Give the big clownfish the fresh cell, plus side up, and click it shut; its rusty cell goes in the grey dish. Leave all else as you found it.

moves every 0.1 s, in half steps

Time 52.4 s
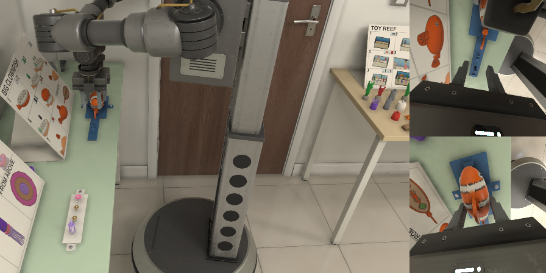C537 R414712583500600500599500512051e426617635 L417702553500600500599500512040e413609498

hold
hold
R499504499500500500490
R499510499
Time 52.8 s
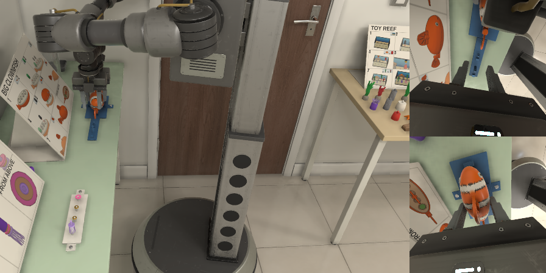C537 R414713583500600500599500512052e426617636 L417702553500600500599500512040e413609498

R501514499
R501512499
R501512499
R500512500
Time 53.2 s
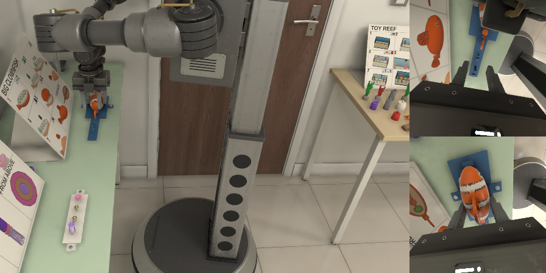C537 R414715582500600500599500512052e427619635 L417702553500600500599500512040e413609498

R500512500
R500514500
R500520500
R500522500
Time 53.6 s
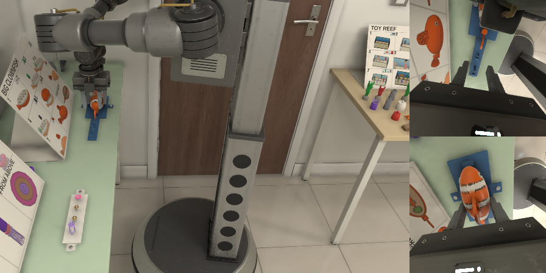C537 R414716582500600501599500512052e427619634 L418701553500600500599500512040e413609498

R500522500
hold
R501514501
R501508501
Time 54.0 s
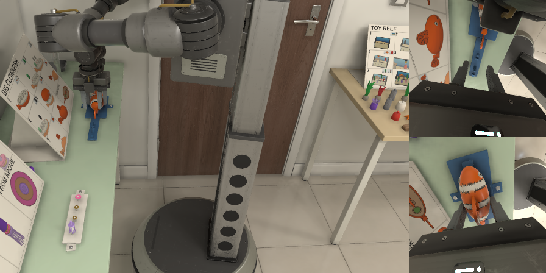C537 R414716582500600501599500512052e427619634 L418702553500600500599500512040e413609498

R501500501
R500494500
R500488500
R500486500
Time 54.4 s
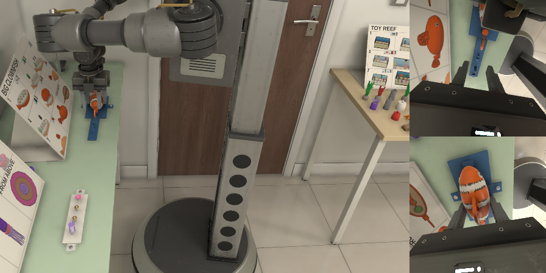C537 R414715583500600500599500512052e427619635 L417702553500600500599500512040e413609498

R501490501
hold
R500498500
hold
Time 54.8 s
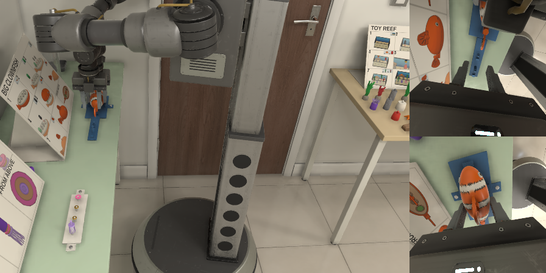C537 R414714583500600500599500512052e427618635 L417702553500600500599500512040e413608498

hold
hold
R500504500
R500508500
